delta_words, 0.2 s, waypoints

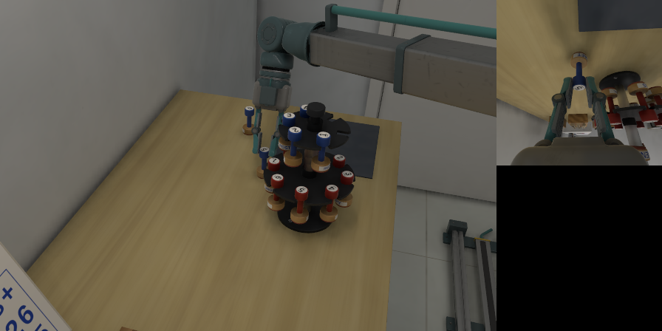R 44 598 899, -12 90 -41, 96 0 -27, 21. Base. Camera 664, 1 58 81, 100 -1 0

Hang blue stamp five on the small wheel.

R right 1 up 6 tipaway 0 close 10
